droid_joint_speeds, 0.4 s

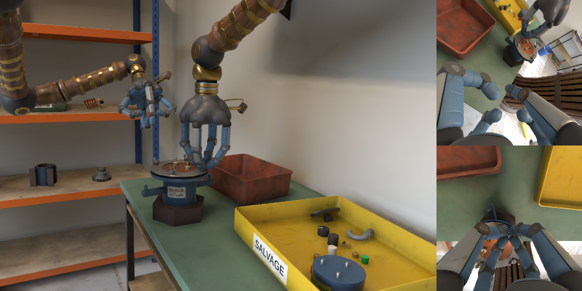R joints 25 103 -118 124 85 -59 -119, 496 -35 156, -1 0 -100, -81 -59 1, 9, tips 0 -15 177, 14 -1 177, -1 14 177, -14 -1 176. L joints 87 47 -81 113 101 -99 111, 499 291 219, -11 -76 -65, -10 -64 76, 14, tips 0 0 178, 34 0 132, 0 -34 132, -34 0 132. Torso joints 397. Base. Camera 16 -762 401, 57 79 -22, 82 -58 4

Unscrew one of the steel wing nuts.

[-0.01, 0.01, -0.01, 0.00, 0.00, 0.02, -0.87, 1.00, 0.000, 0.000, 0.000, 0.000, 0.000, 0.000, 0.000, 0.000, 0.000, 0.000, 0.000, 0.000, 0.00, 0.00, 0.00, 0.00, 0.00, 0.00, 0.00, 0.93, 0.000, 0.000, 0.000, 0.000, 0.000, 0.000, 0.000, 0.000, 0.000, 0.000, 0.000, 0.000, 0.000, 0.000, 0.000, 0.000]
